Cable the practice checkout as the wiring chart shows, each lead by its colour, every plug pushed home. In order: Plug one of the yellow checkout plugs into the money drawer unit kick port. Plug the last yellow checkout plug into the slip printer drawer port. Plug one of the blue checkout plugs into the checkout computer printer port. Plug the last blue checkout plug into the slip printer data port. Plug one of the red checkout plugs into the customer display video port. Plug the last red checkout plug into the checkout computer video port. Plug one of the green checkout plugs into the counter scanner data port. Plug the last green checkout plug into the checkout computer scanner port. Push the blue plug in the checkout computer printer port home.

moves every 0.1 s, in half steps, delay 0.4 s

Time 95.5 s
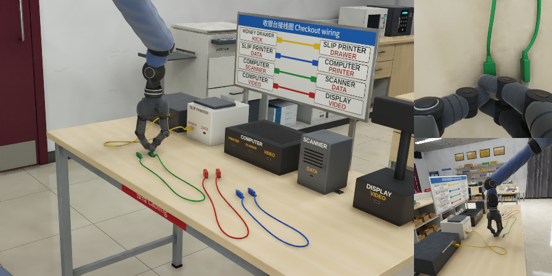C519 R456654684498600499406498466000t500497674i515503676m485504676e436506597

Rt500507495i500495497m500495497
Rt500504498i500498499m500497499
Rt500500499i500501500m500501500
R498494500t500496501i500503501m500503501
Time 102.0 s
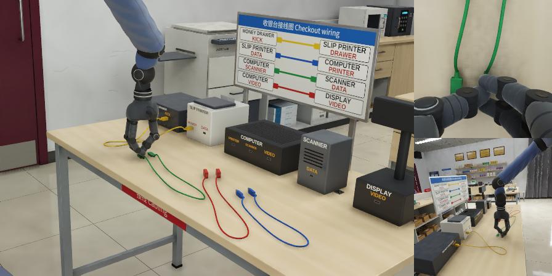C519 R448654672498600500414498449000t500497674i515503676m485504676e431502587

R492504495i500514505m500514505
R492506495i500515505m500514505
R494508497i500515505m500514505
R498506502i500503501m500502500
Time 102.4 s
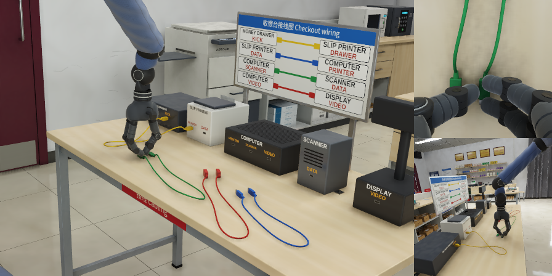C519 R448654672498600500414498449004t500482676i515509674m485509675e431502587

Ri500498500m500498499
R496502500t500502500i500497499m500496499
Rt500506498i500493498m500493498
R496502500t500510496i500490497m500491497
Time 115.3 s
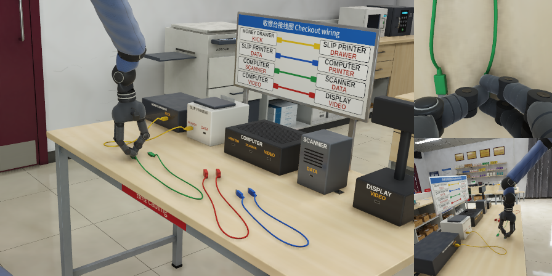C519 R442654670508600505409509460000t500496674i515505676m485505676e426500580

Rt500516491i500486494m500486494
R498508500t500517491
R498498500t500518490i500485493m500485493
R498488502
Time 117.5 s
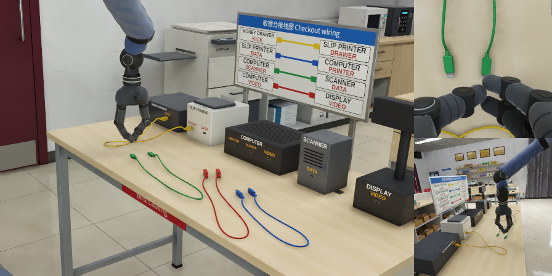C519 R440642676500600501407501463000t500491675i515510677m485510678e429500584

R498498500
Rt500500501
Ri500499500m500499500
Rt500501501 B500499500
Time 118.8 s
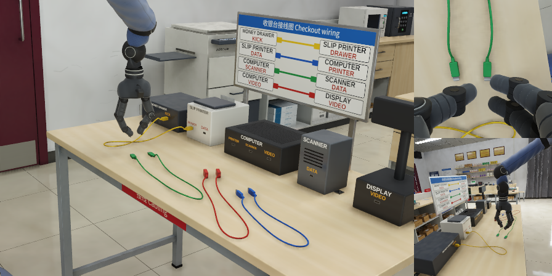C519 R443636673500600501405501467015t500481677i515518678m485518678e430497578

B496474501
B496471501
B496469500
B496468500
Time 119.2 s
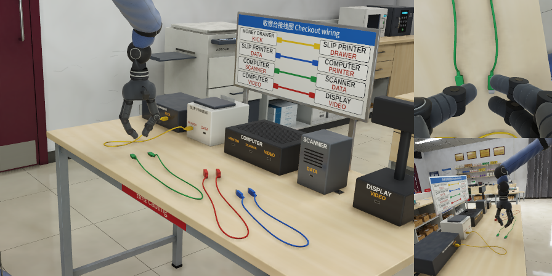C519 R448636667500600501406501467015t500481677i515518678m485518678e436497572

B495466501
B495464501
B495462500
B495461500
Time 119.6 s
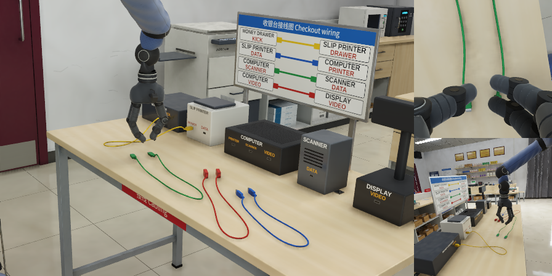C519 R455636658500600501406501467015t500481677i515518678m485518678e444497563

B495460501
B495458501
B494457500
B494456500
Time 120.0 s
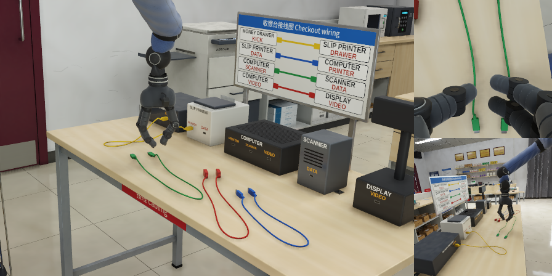C519 R465636646500600501406501467015t500481677i515518678m485518678e453497551

B494455501
B494456501
B494455501
B494454500
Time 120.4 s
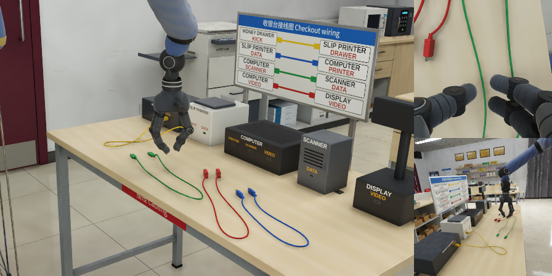C519 R476636633500600501406500467015t500481677i515518678m485518678e465497538

B494454500
B494455501
B494454501
B494454501
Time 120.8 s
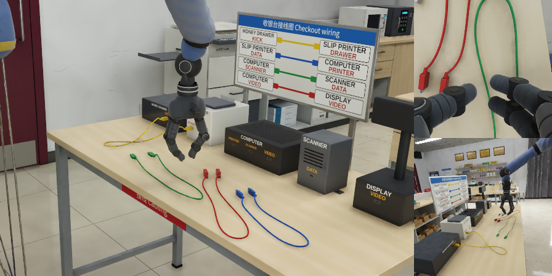C519 R489636619500600501406501467015t500481677i515518678m485518678e477497524

B494455500
B494455500
B494457501
B494457501
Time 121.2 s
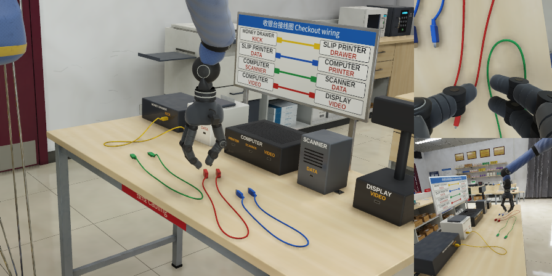C519 R501636604500600501406501466015t500481677i515518678m485518678e490497509

B495458501
B495459500
B495460500
B495462501
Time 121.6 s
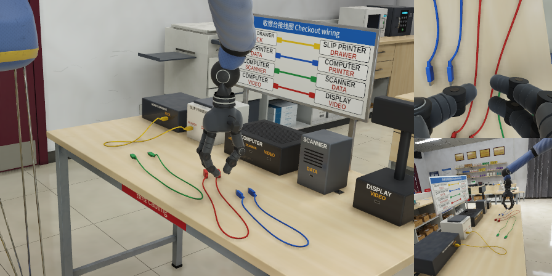C519 R514636589500600501406500466015t500481677i515518678m485518678e503497494

B495464501
B495465500
B496467500
B496469501
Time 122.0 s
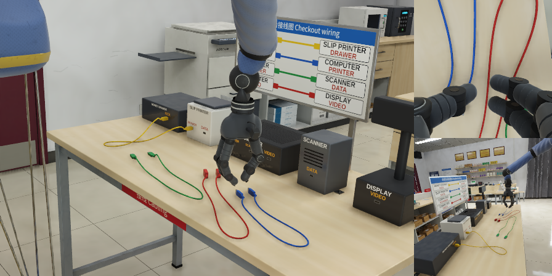C519 R525636576500600501406501466015t500481677i515518678m485518678e514497481

B496470501
B496473500
B497475500
B497477500
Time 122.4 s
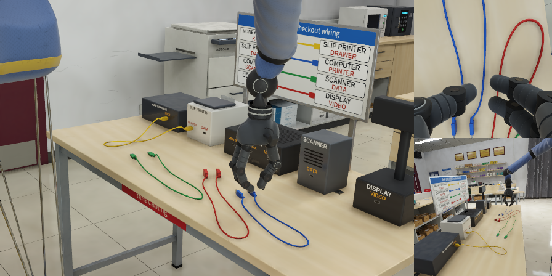C519 R535636565500600501406501466015t500481677i515518678m485518678e524497470

B497480500
B498482501
B498484501
B498487500
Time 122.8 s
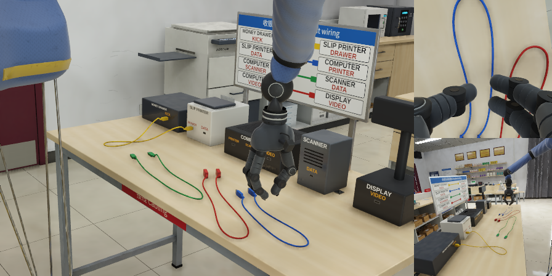C519 R543636556500600501406501466015t500481677i515518678m485518678e532497461

B499490500
B499492500
B499494500
hold
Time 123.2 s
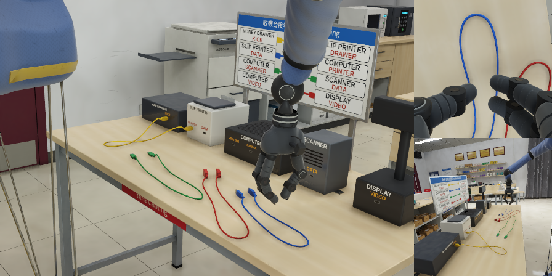C519 R548636550500600501406501466015t500481677i515518678m485518678e537497455

hold
hold
R489496529
R482496559
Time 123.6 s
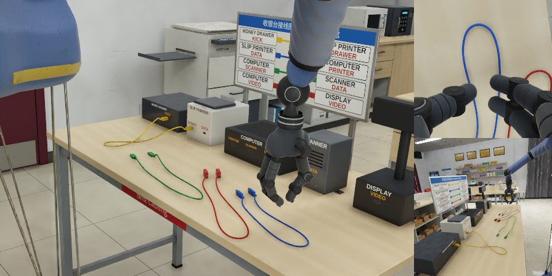C519 R550636547500600501406501466015t500481677i515518678m485518678e540497452

R476496582500502500500
R473496594
R468494599
R468494597498502500500
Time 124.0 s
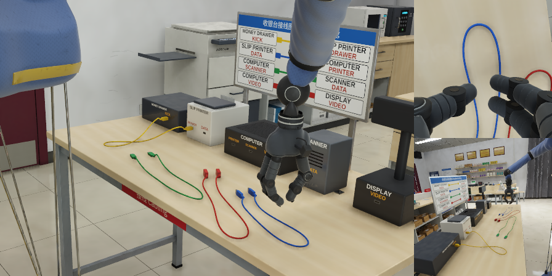C519 R550636549500600501406501466015t500481677i515518678m485518678e541498454

R468494599e537524596
R468496599
R470500598
R470508598500502500500
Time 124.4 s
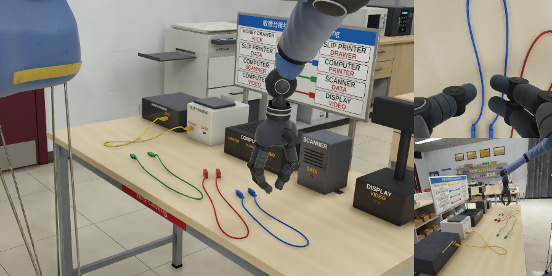C519 R545636568500600501406500467015t500481677i515518678m485518678e549505469

R473518592
R474524582
R477528568
R483526551500502500500
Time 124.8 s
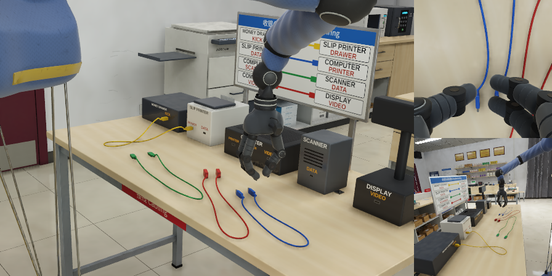C519 R539636589500600500405500468015t500481677i515518678m485518678e556510490

R490516525
hold
R498496500
hold
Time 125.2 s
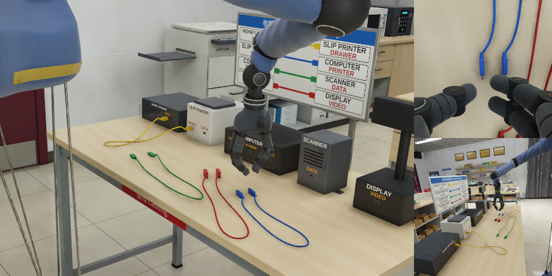C519 R534641607500600500405500468015t500481677i515518678m485518678e558518509

hold
hold
hold
R498498498
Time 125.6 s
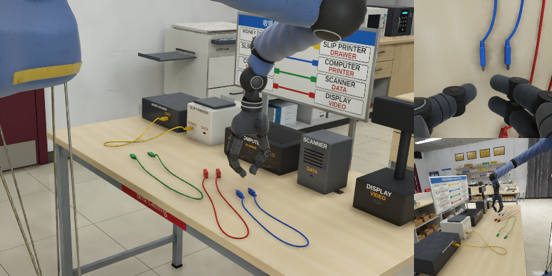C519 R533644610500600500405500469015t500481677i515518678m485518678e558520513

hold
hold
R498496500
hold
R503504488500496496500
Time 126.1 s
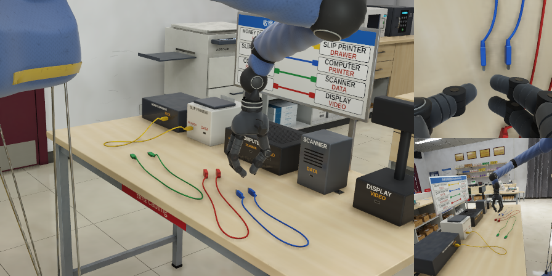C519 R533644610500600500405500469015t500481677i515518678m485518678e558520513

R511516467503488492500
R517530453503486490500e493500451
R514538455503486490500e494498457
R509538469503490492500e493508471
R501534486
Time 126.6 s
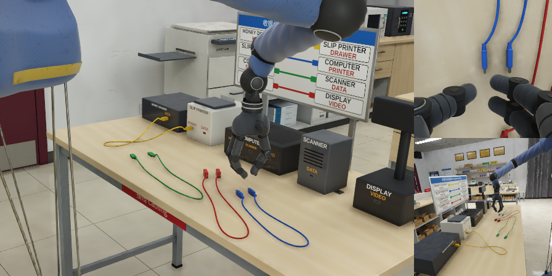C519 R534645609501600500406501467015t500481677i515518678m485518678e558520512

R498522498
R498508502
hold
hold
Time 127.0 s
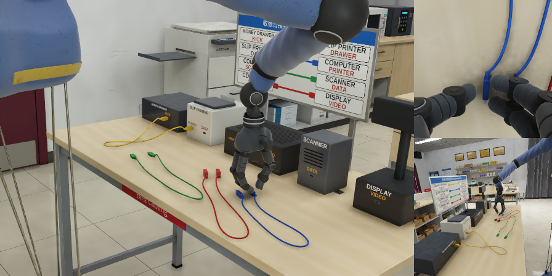C519 R537653601507600502409507459015t500481677i515518678m485518678e557520505

hold
hold
Rt500506500i500495500m500495500
hold
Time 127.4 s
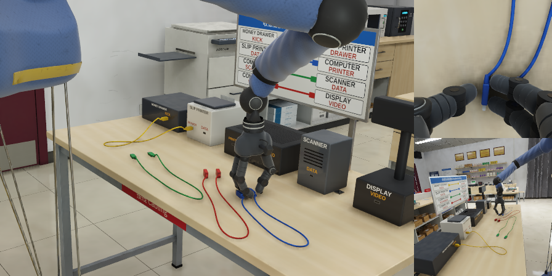C519 R537655601507600503409507459015t500481677i515518678m485518678e556522504

Ri500495500m500494500
Rt500506500i500494500m500494500
Rt500503499i500498499m500498499
Rt500506497i500496498m500496498
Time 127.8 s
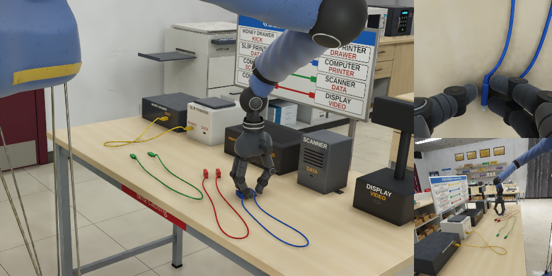C519 R537655601507600503409507459011t500483677i515516678m485516678e556522504

Rt500510495i500493496m500493496
hold
Rt500510496i500492497m500492497
hold
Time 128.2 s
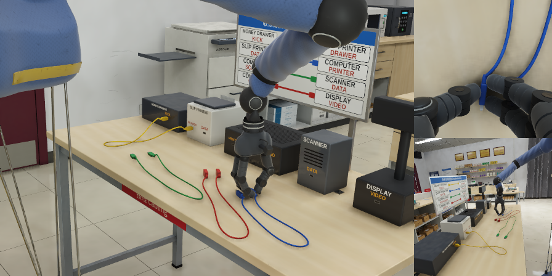C519 R537655601507600503409508459005t500486678i515514679m485513679e556522504

hold
R497490510500508502500
R500486520500518504500
R501488532498524504500
R500494538497526506500
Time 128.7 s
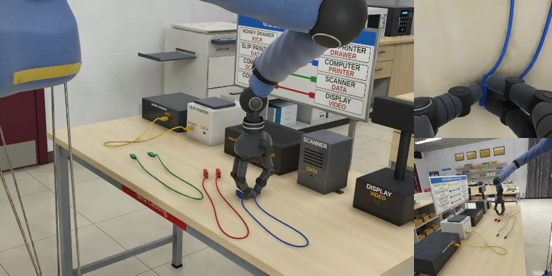C519 R537655601507600503409508459004t500487676i515513678m485513678e556522504

R502496542497528506500
R502496540497528506500
R501502530500524504500
R500504522500518502500
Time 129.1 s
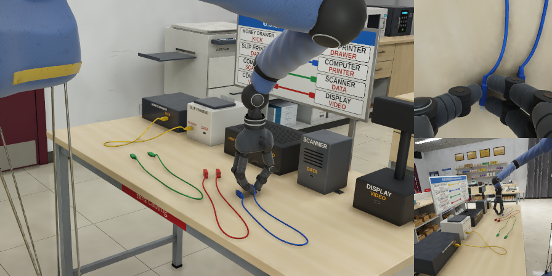C519 R537654605505600502405505469004t500487676i515514678m485513678e557522508

R499502510
R498498504500502500500
hold
hold
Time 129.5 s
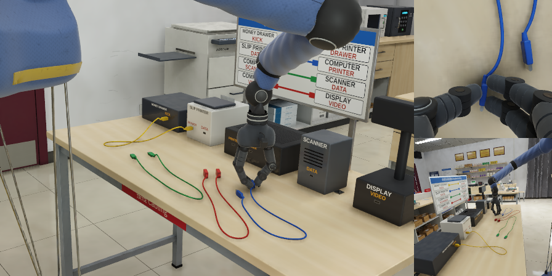C519 R538654613501600500401501488004t500487676i515514678m485513678e557525516

R496498500
Rt500507497i500494498m500494498
Rt500500499i500500499m500500499
Rt500494500i500504500m500505500
Rt500493500i500505500m500506500
Rt500493500i500505500m500506500
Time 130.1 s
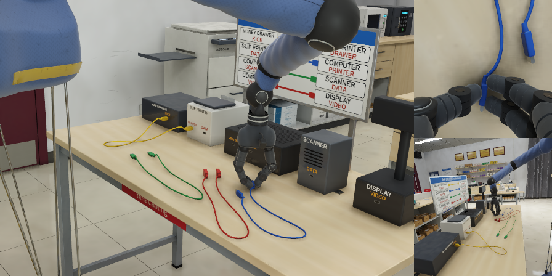C519 R538655614500600499400500492004t500487676i515514678m485513678e557526517

Rt500497500i500502500m500503500
Rm500501500
R498496500
R498486500m500499500
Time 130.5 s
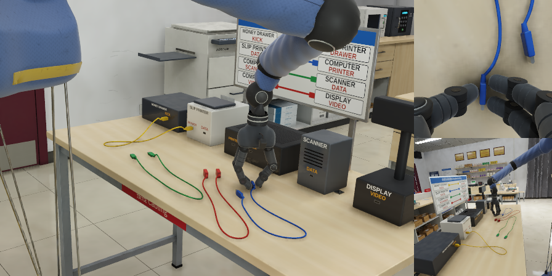C519 R538655614500600500400500492013t500482676i515517678m485517678e557526517

R498474502
R495460510501500492500
R492454519502500484500e506480519
R493454529502500480500
R493462533500500482500
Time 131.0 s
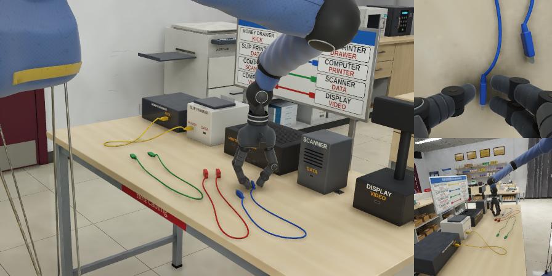C519 R538654614500600500400500492017t500480676i515519678m485519678e557525517

R494478523499500488500
hold
R498498500500502498500
hold
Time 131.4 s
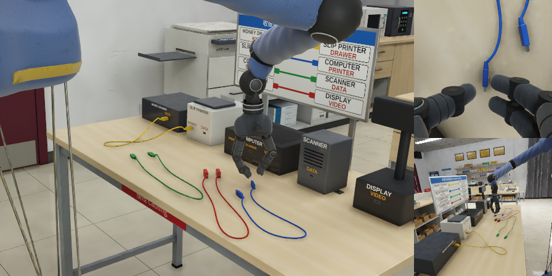C519 R538645618509600501401510492017t500480676i515519678m485518678e558522520

hold
hold
hold
Rt500504500i500495500m500495500
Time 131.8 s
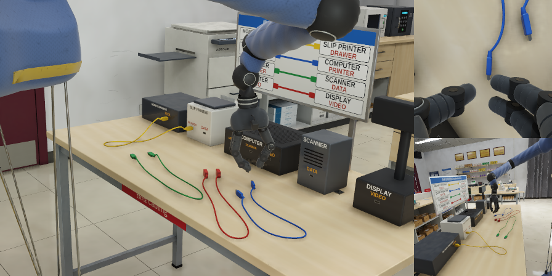C519 R538643621515599501401515493017t500480676i515519678m485518678e559521524

hold
Rt500504500i500495500m500495500
Rt500504500i500495500m500495500
Rt500504500i500495500m500495500
